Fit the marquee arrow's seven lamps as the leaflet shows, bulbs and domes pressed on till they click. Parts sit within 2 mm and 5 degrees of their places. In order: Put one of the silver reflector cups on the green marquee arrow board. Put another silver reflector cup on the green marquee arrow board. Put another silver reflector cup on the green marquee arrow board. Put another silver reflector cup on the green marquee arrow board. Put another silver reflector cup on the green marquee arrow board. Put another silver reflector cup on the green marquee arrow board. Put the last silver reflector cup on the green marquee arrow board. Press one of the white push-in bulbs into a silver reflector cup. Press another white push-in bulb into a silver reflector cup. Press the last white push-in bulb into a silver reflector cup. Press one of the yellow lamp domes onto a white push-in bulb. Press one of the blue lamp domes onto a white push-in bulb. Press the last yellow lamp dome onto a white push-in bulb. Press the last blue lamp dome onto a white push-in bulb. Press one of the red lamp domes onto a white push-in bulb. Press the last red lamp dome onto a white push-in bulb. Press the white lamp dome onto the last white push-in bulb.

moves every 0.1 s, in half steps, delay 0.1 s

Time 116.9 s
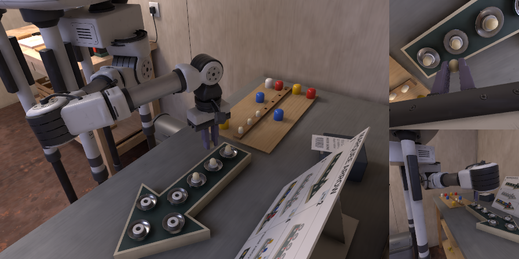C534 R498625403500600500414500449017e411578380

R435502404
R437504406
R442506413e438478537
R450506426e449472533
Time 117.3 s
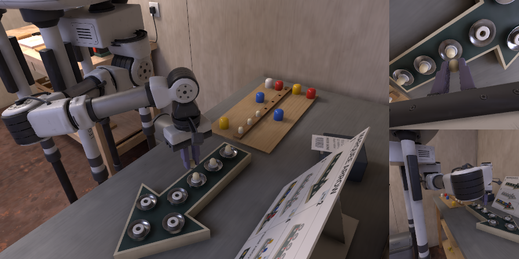C534 R486625386500600501414500449017e395579388

R460508444
R475508464
hold
hold
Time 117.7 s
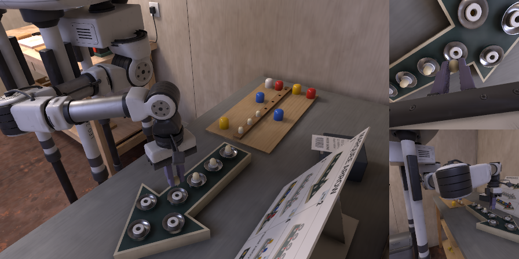C534 R478627376500600500414500449017e390577392

hold
R500500500
R500502500
R500516498
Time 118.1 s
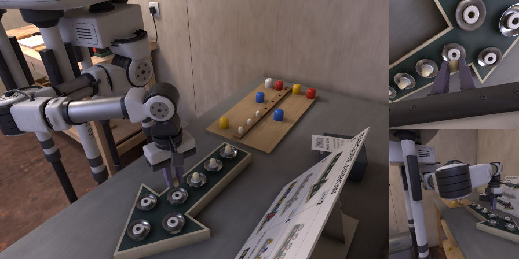C534 R478627376500600500414500449017e390577392

R502530498
R502534500498500500500
R502530502
R500524500
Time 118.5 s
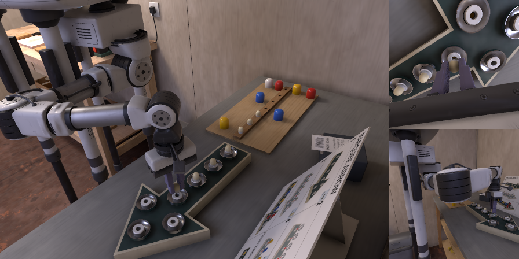C534 R479633376500600499414499449017e390580392

R500518498
R500516498
R500514500
R500518500
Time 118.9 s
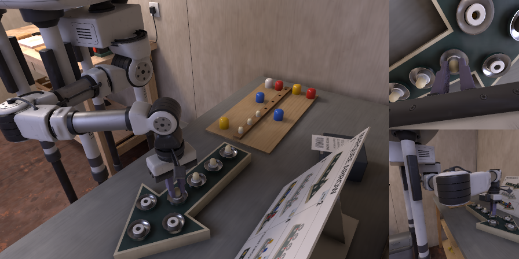C534 R479636376500600499414499449017e390582392

R500520500
R500524500
R500524498
R500526498
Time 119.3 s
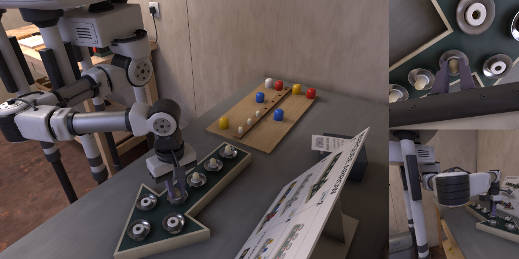C534 R478637376500600499414499449018e390582392

R500522500
R500514500
R500504500
R500498500
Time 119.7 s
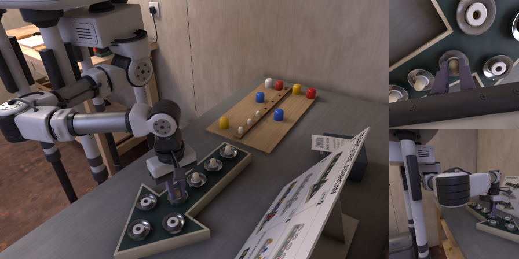C534 R478637376500600499414499449017e390582392

R500494500
R500492500
hold
hold
R500492500500500500513
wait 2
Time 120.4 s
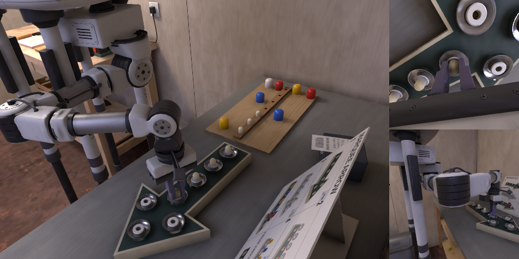C534 R478637376500600499414500449017e389582392

hold
hold
hold
R500490500
R502470502
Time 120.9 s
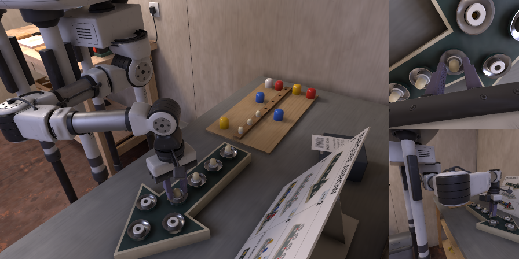C534 R479636376500600499414500449030e390581392

R508456513
R520456529
R535464554
R549476576
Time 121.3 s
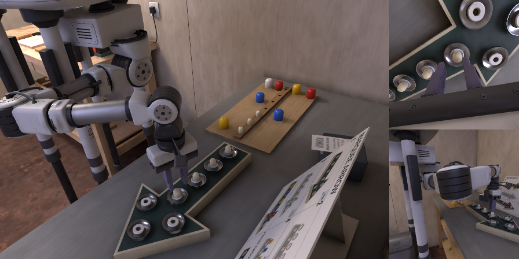C534 R481628380500600499414500449030e393576390

R559486592
R564494598
R566498601502500500500
R566500601
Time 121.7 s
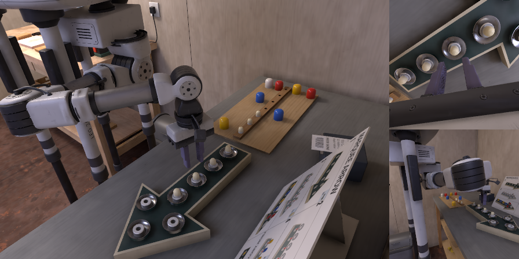C534 R494625398500600499414499449030e408572382

R566502601
R564502600
R564500600
R564500600
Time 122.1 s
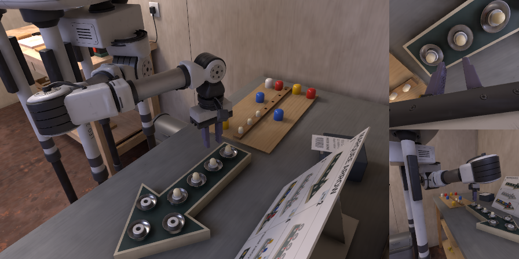C534 R508625418499600499414499449030e432568376

R566500599
R566500599
R566500599
R564500600
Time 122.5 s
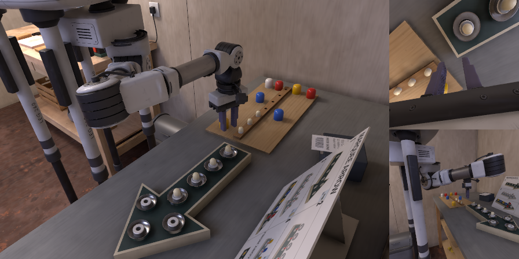C534 R522625438499600499414499449030e460564377

R564504598e630502539
R562512598e623506546
R556524587e606512548
R546538569e583514542
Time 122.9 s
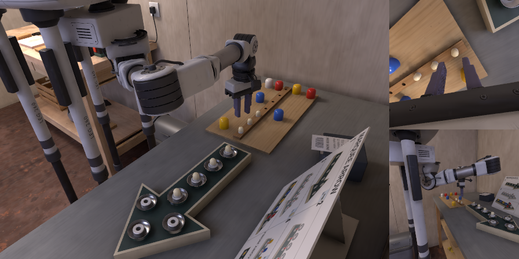C534 R535627458499600499414499449030e486564386

R532546545502500498500e554520530
R517548525
R507538509
R502520502
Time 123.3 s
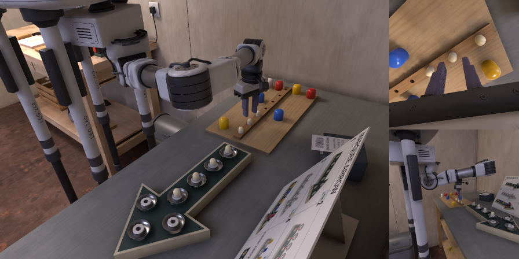C534 R541636466500600500414500449030e494568390

hold
hold
hold
R500516500
R500532502
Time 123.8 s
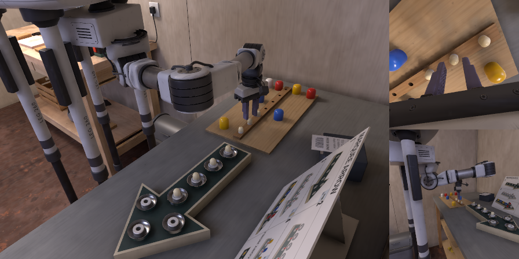C534 R541638466500600500414500449030e494569390

R500536502
R500528500
R500516500
hold
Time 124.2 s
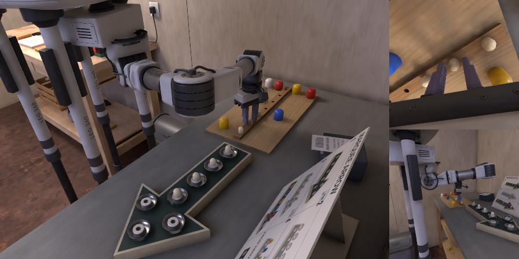C534 R541644466500600500414500449030e495572390

hold
hold
R500500498500500502470
hold
R500500500500500500500
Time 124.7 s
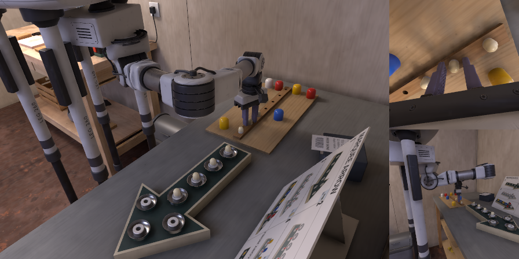C534 R541644466499600500414499449030e495572390

hold
hold
hold
R500490500
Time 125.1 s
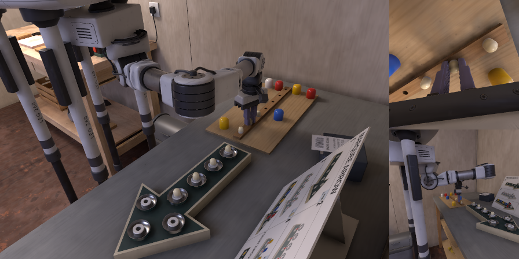C534 R541644466500600500414500449017e495572390

R500470500
R498450498
R497436493
R489434478
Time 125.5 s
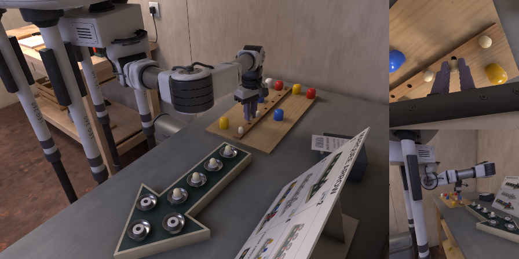C534 R541634465500600500414500449017e493567390

R480442461
R467456438
R455470419
R449482406
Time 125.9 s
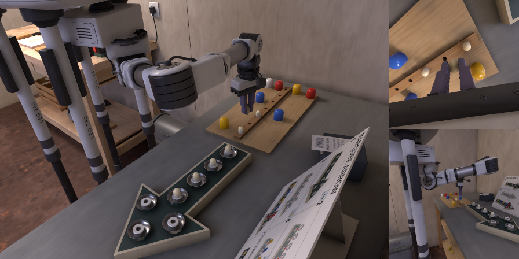C534 R534626455500600500414500449017e479563383

R446492399
R444498399
R444502399
R444502399
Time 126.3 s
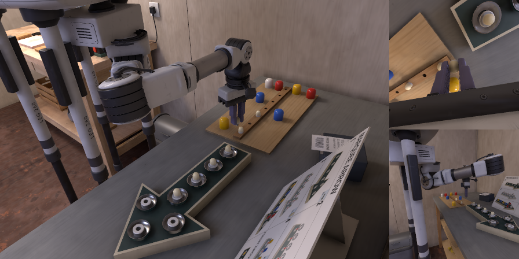C534 R523625434500600500414500449017e454565376

R446500399
R446500401
R446500399
R444500399
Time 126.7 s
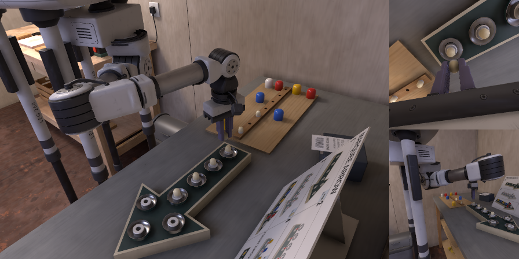C534 R511625414500600501414500449017e429569376

R446500399
R446500399
R446500399
R444500399
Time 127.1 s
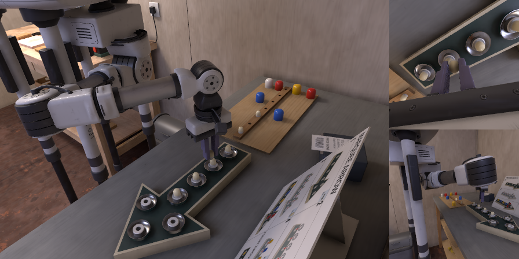C534 R499625394500600501414500449017e410572381

R444500399
R444500399
R446500399
R448502401
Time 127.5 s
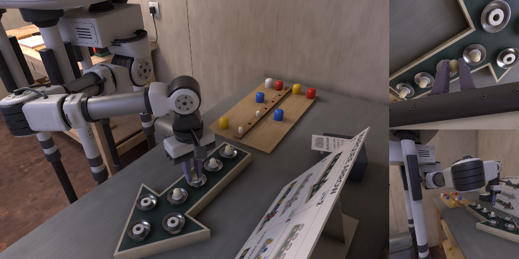C534 R487625374500600501414500449017e399574386

R451504408
R459508423e482516510
R468510441
R481508463
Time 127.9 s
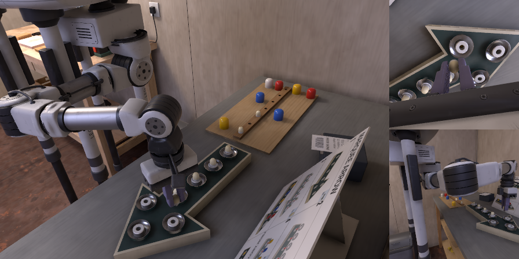C534 R478627357500600501414500449017e394577389

R490502482
hold
R500500500
hold
R500504500
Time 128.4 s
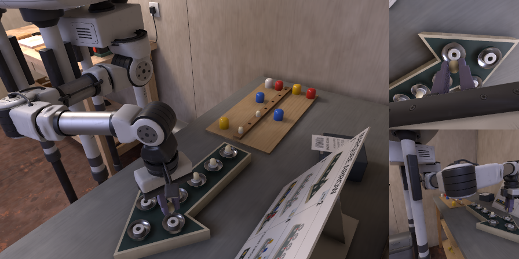C534 R477627356500600500414500449017e394577389

R500516500
R500530500
R502534500
R502530500
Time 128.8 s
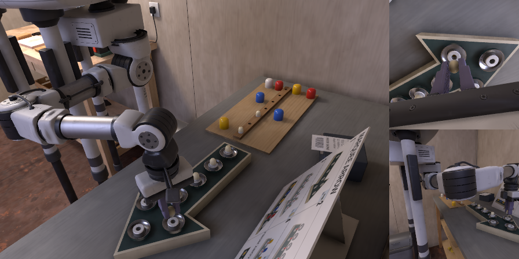C534 R477632356500600501414500449017e394579389

R500524500
R500518500
R500516500
R500516500
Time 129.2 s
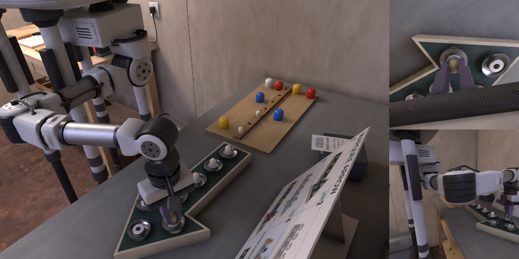C534 R477636356500600501414500449017e394581389

R500518500
R500518500
R500522500
R500524500
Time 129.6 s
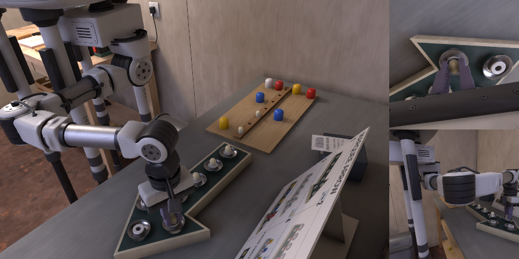C534 R477637356500600500414500449017e394582389

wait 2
R500514500
R500506500
R500500500502500502500
R500496500
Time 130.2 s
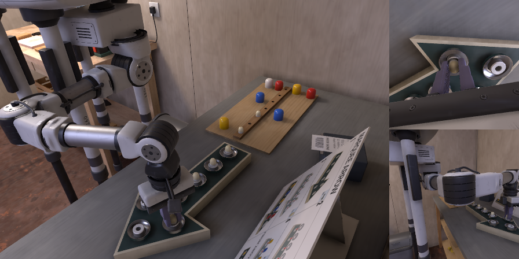C534 R477637356499600500414500449017e394582389

R500494500
hold
hold
R500494500500500500513
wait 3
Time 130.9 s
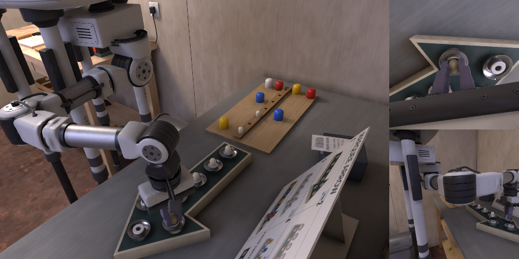C534 R477637356499600501414500449017e394582389

hold
hold
R500492500
R502472502
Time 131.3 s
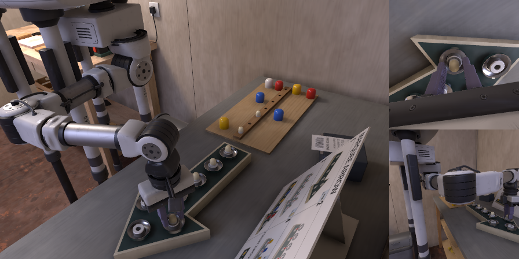C534 R477636356499600501414499449030e394581389

R508456513
R516456531
R530464555
R543476579
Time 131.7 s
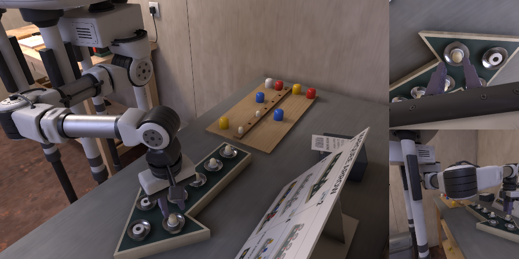C534 R480627361499600500414499449030e395577388

R555486595
R558494601
R558498603
R558500603
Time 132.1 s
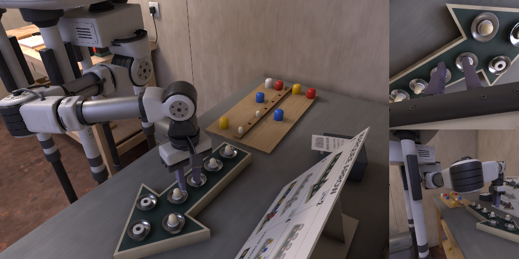C534 R492625381499600500414499449030e403574384

R558500601
R558500601
R558500603
R558502603
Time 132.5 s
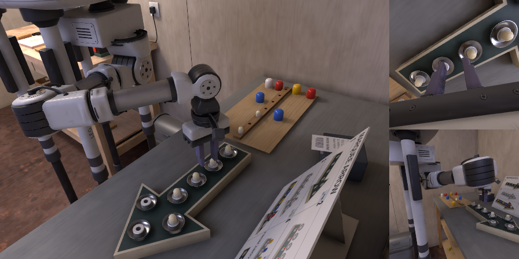C534 R503625399499600500414499449030e418571378

R558502603
R558500601
R558500601
R558500601
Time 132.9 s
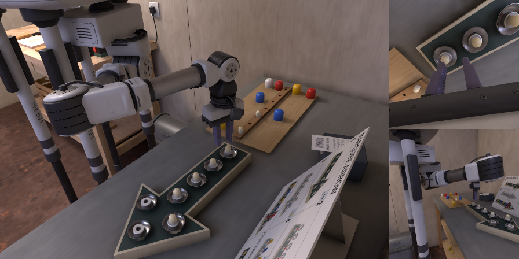C534 R515625419499600500414499449030e441568375

R558500601e624494510
R558500601
R558500603
R558500603
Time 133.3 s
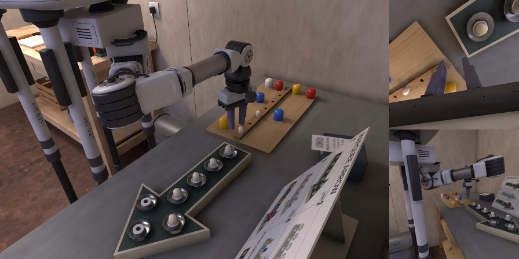C534 R528625440499600500414499449030e467565378

R558500601
R558500601500500498500
R558504601
R558512600
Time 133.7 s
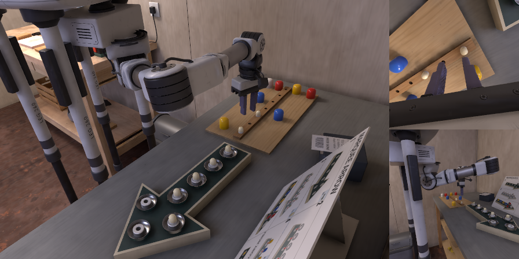C534 R540625460499600500414499449030e491563389

R552524588
R540538571
R525546548
R514548526
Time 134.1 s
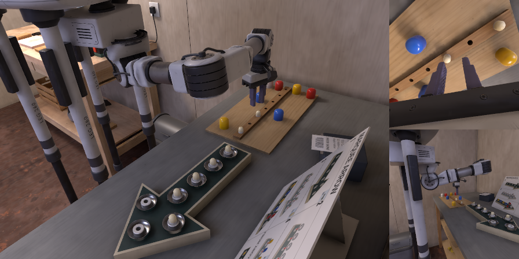C534 R550631477499600499414499449030e506566400

R507538509
hold
R500504500
hold
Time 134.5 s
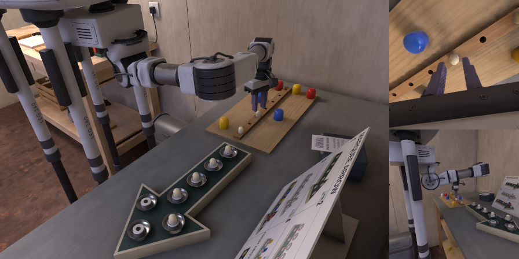C534 R551637479499600500414499449030e508569401

hold
R500516500
R500532500
R500538500
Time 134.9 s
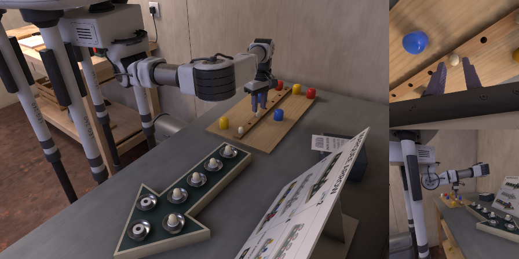C534 R551640479500600500414500449030e508570401

R500528500
R500516500
hold
hold
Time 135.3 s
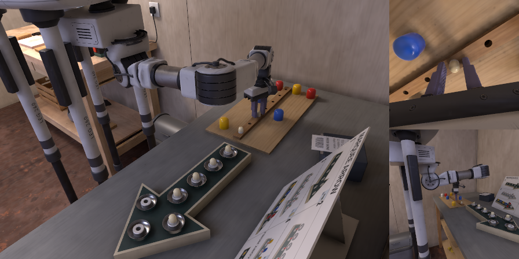C534 R551644479500600500414500449030e508572401

hold
R500500500500500500470
hold
hold
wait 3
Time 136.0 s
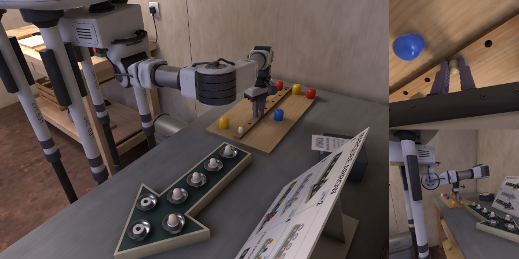C534 R551644479500600500414500449017e508572401

R500488500
R500466500
R499446496
R495434491
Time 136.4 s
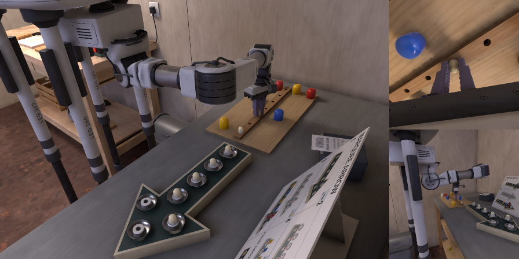C534 R551640479500600500414500449017e507569401

R485436478
R472444459
R457458437
R445472421
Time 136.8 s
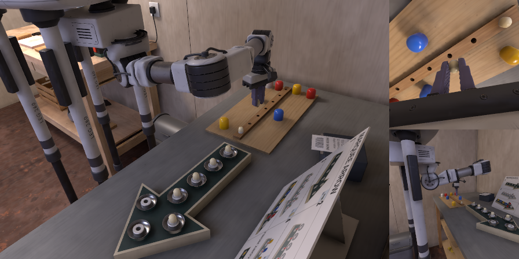C534 R547628473500600500414500449017e499563395

R436484410
R433494405
R431500405e385512441
R431502407e379518446
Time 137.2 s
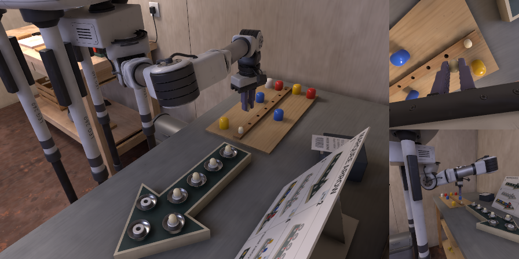C534 R534625455500600500414500449017e477563382

R431500407
R431500409
R429500409
R429500409
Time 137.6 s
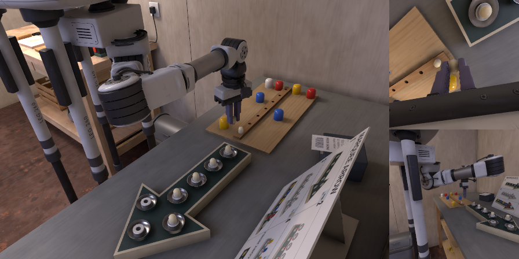C534 R519625437500600500414500449017e449567375

R428500411
R426500410
R426500410
R426500412
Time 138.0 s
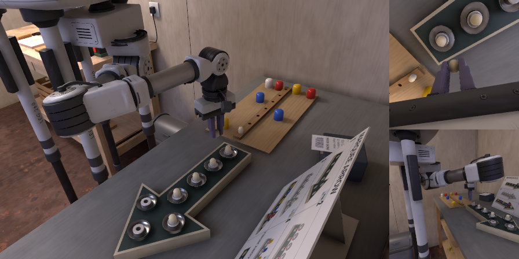C534 R504625419500600500414500449017e421571377

R424500412
R424500412
R422500412
R424500414
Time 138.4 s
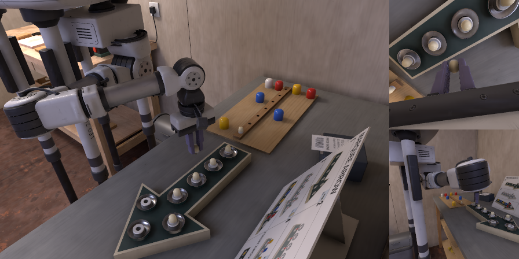C534 R488625402500600501414500449017e397576387

R421500416
R421500416
R423502418
R426506424
